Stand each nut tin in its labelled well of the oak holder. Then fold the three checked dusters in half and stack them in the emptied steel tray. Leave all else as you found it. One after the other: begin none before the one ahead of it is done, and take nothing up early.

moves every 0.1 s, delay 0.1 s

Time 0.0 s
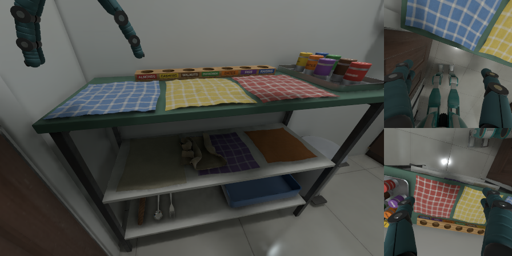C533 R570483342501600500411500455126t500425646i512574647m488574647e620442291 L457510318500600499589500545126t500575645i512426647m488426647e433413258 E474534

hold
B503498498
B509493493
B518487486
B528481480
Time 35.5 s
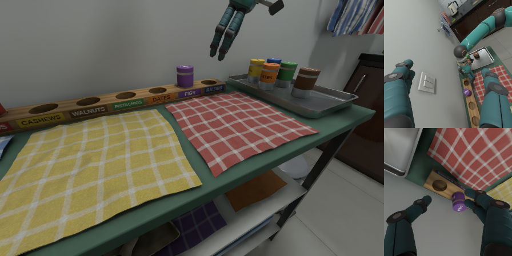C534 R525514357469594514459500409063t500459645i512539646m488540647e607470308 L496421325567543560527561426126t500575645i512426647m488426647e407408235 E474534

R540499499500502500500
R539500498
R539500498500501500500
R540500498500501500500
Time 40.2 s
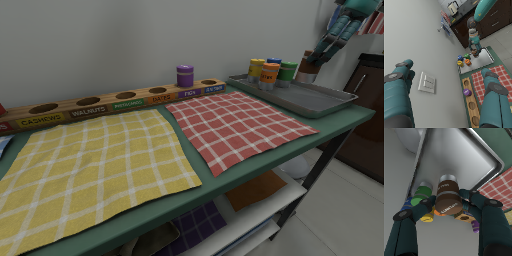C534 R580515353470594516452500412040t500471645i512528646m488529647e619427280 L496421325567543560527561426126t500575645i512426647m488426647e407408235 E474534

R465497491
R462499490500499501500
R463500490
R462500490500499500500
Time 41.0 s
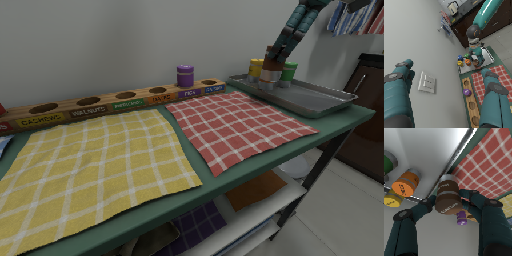C534 R548514344470594515455500410040t500471645i512528646m488529647e621444289 L496421325567543560527561426126t500575645i512426647m488426647e407408235 E474534

R462500489500499501500
R461500490
R461500490500499500500
R462500489500499500500
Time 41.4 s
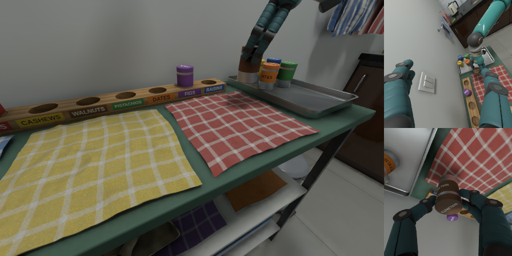C534 R532514340469594515457500410040t500471645i512528646m488529647e616463300 L496421325567543561527561426126t500575645i512426647m488426647e407408235 E474534

R462500489500499500500
R462500489
R462500489500499500500
R463500489
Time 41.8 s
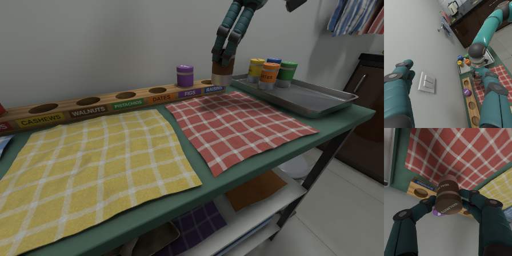C534 R515514335469594515458500409040t500471645i512528646m488529647e603473310 L496421325567543560527561426126t500575645i512426647m488426647e407408235 E474534

R463500489500499500500
R462500490e464509517
R462500490500499501500
R462500489499498501500
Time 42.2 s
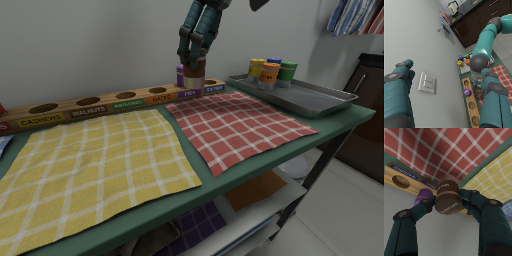C534 R499514331469594514459501409040t500471645i512528646m488529647e587478318 L496421325567543560527561426126t500575645i512426647m488426647e407408235 E474534

R462500489
R462499489500499500500
R463500489
R463500489500499500500
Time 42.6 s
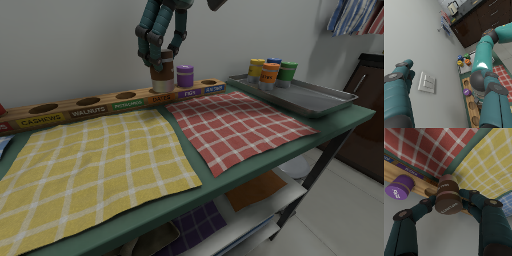C534 R482514326469594513461500408040t500471645i512528646m488529647e569481322 L496421325567543560527561426126t500575645i512426647m488426647e407408235 E474534

R463500489
R462500490500499500500
R462500490
R463499490501499501500
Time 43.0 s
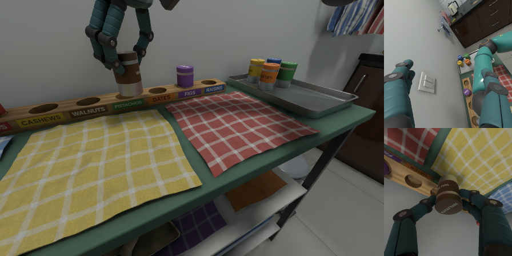C534 R465514321469594513462500408040t500471645i512528646m488529647e552482322 L496421325567543560527561426126t500575645i512426647m488426647e407408235 E474534

R464500492501498501500
R466500499
R469501507
R472502517
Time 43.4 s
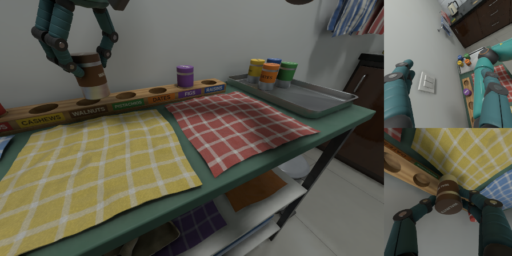C534 R450514320468594513464500407040t500471645i512528646m488529647e538481321 L496421325567543560527561426126t500575645i512426647m488426647e407408235 E474534

R476505523
R482507522500500500500
R488509517
R494511509
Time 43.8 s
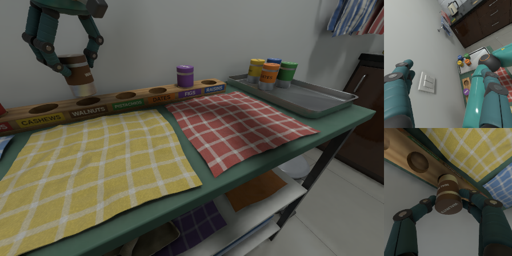C534 R440517328468594512464500407040t500471645i512528646m488529647e531480319 L496421325567543560527561426126t500575645i512426647m488426647e407408235 E474534

R498510502
R500506500
hold
hold
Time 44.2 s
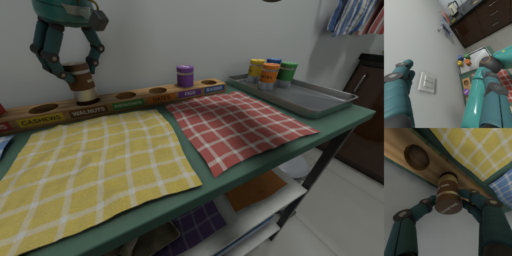C534 R439520330468594513464500407040t500471645i512528646m488529647e531481318 L496421325567543560527561426126t500575645i512426647m488426647e407408235 E474534

hold
R501500499
R501502498
R501503498
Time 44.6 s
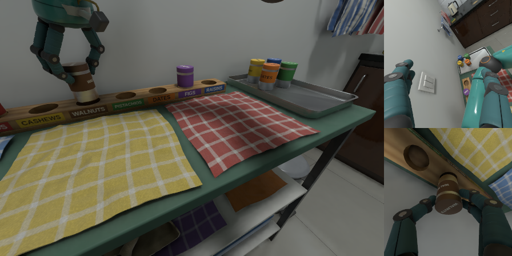C534 R439521329468594513464500407040t500471645i512528646m488529647e531481318 L496421325567543560527561426126t500575645i512426647m488426647e407408235 E474534

R500504499
R500505500
R500505500
R500505500
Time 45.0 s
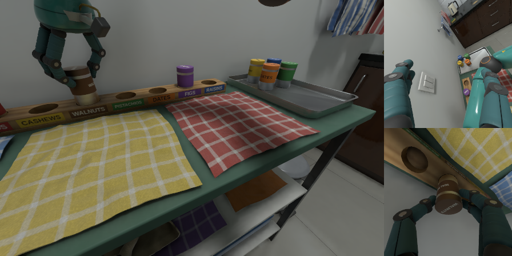C534 R440523329468594513464500407040t500471645i512528646m488529647e531483318 L496421325567543560527561426126t500575645i512426647m488426647e407408235 E474534

R500505500
R500505500
R500504500
R500504500
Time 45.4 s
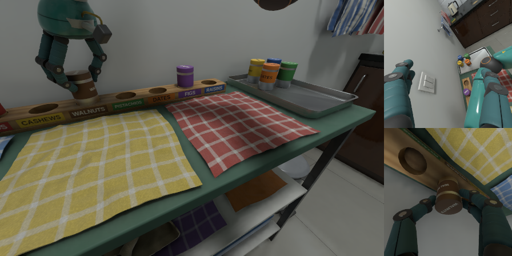C534 R439525329468594513464500407040t500471645i512528646m488529647e531484318 L496421325567543560527561426126t500575645i512426647m488426647e407408235 E474534

R500505500
R500505500
R500505500
R500505500
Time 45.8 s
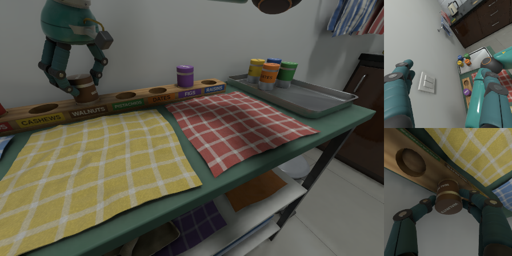C534 R439527329468594513464500407040t500471645i512528646m488529647e532485318 L496421325567543560527561426126t500575645i512426647m488426647e407408235 E474534

R500505500
R500500500
hold
R500500500
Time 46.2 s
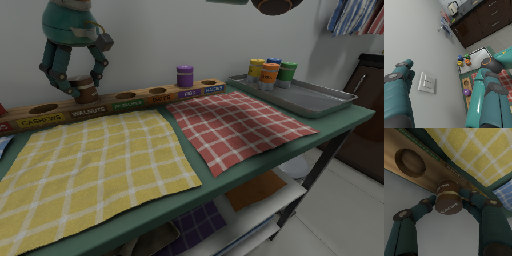C534 R439528329468594513464500407040t500471645i512528646m488529647e531485318 L496421325567543560527561426126t500575645i512426647m488426647e407408235 E474534

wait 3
Rt500514496i500489497m500488497
Rt500506499i500495499m500495499
Rt500499500i500501500m500501500
Rt500498500i500502500m500502500
Rt500497500i500503500m500503500
Rt500497500i500504500m500504500
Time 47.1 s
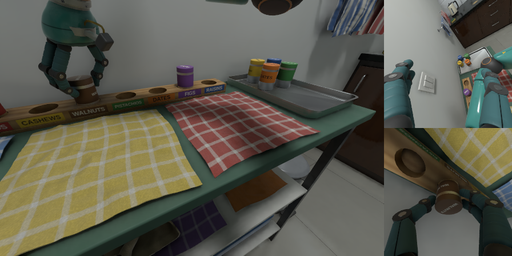C534 R439527329468594513464500407046t500468645i512531646m488531647e532485318 L496421325567543560527561426126t500575645i512426647m488426647e407408235 E474534

Rt500490500i500510500m500509500
hold
Ri500506500
hold
hold
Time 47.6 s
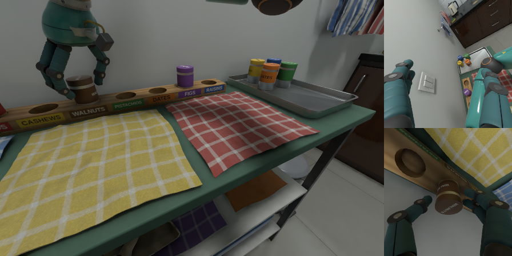C534 R439527329468594513464500407063t500459645i512539646m488539647e532485318 L496421325567543560527561426126t500575645i512426647m488426647e407408235 E474534

hold
R500493500
R501485500
R502475501
R505470501
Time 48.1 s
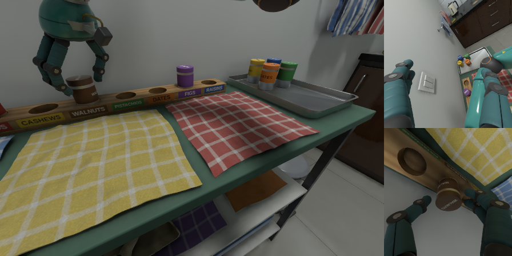C534 R440523329468594513463500407064t500459645i512539646m488539647e532482318 L496421325567543560527561426126t500575645i512426647m488426647e407408235 E474534

R514475503499501500500
R525483505499502500500
R534491508500503500500
R539496509500504500500
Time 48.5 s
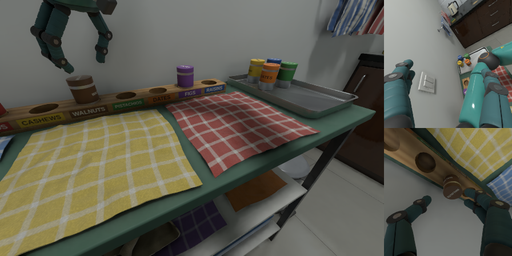C534 R450513332468594513461500408064t500459645i512539646m488539647e540479321 L496421325567543560527561426126t500575645i512426647m488426647e407408235 E474534

R541499509500504499500
R541499508500504499500
R541498509500504500500
R542498509500504500500
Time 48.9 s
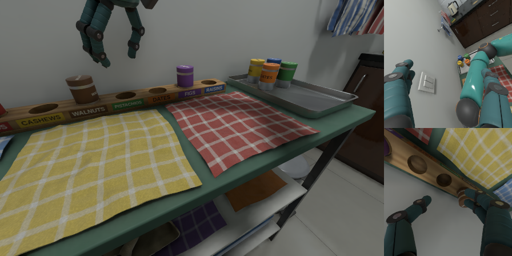C534 R465513335469594515456500410064t500459645i512539646m488539647e557480323 L496421325567543560527561426126t500575645i512426647m488426647e407408235 E474534

R541498509499503500500
R541498509499503500500
R541498509500504499500
R541498509500504499500
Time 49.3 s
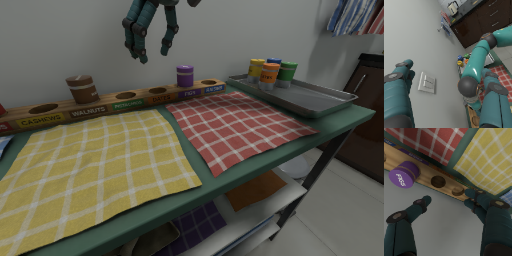C534 R484512339470594517451500413064t500459645i512539646m488539647e574479321 L496421325567543560527561426126t500575645i512426647m488426647e407408235 E474534

R540498509500504500500
R541499509500503500500
R541499511
R539500513
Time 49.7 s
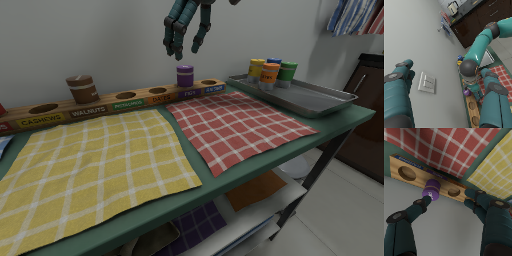C534 R502511343471594518447500415064t500459645i512539646m488539647e591476316 L496421325567543560527561426126t500575645i512426647m488426647e407408235 E474534

R539501516500498500500
R539501518500496500500
R539501518500495500500
R538502518500495500500
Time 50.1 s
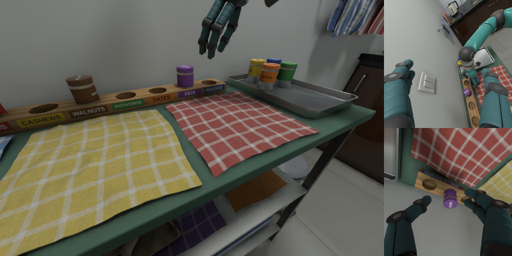C534 R519511350470594517450500413064t500459645i512539646m488539647e604471309 L496421325567543560527561426126t500575645i512426647m488426647e407408235 E474534

R538502518500495499500
R539501518500495499500
R538501518500495500500
R538502518500495500500
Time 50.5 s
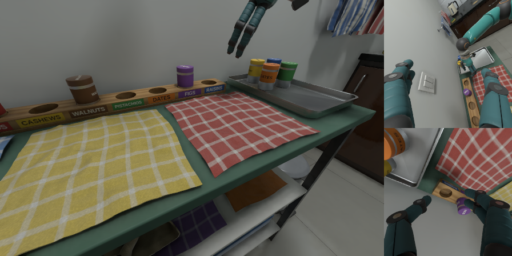C534 R536512358469594514457500410064t500459645i512539646m488539647e612466303 L496421325567543560527561426126t500575645i512426647m488426647e407408235 E474534

R538502518501495500500
R539502518500495500500
R538502518500495500500
R536504517500496499500
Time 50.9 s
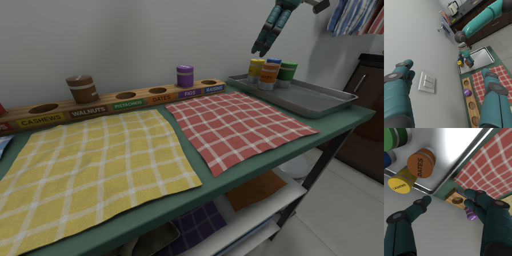C534 R554513367467594511465499406064t500459645i512539646m488539647e616464299 L496421325567543560527561426126t500575645i512426647m488426647e407408235 E474534

R529512513500497499500
R521520509500497500500
R512527505
R504529502
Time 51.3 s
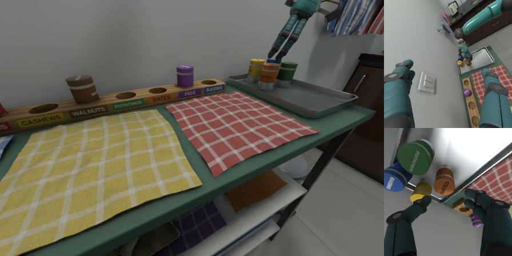C534 R564519371467594510469499405064t500459645i512539646m488539647e617467299 L496421325567543560527561426126t500575645i512426647m488426647e407408235 E474534

R500524501
R500516500
R500508500
hold
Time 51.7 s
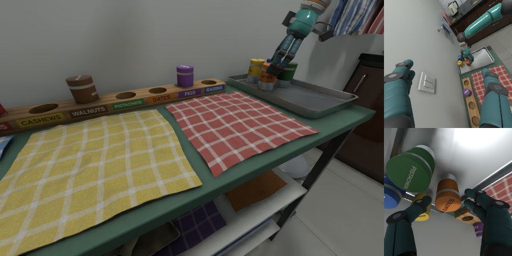C534 R564528371467594510469499405064t500459645i512539646m488539647e617470299 L496421325567543560527561426126t500575645i512426647m488426647e407408235 E474534

R500500500
hold
Rt500504500i500496500m500496500
R499500501501500499500t500505500i500495500m500495500
R499500502t500505500i500495500m500495500
